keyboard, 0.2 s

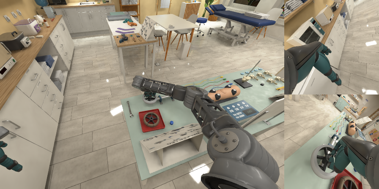R 66 672 607, 0 100 0, 93 0 37, 2, tips 17 34 106, 18 58 108, 7 45 63, -10 43 56. L -410 376 91, 0 100 0, 86 0 -51, 96, tips 15 12 123, 21 -106 124, 4 -106 125, -13 -107 122. Head -60 47. Camera 767, 0 73 68, 100 0 0

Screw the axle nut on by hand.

R> z6 thumb 1 -5 1 index 0 4 1
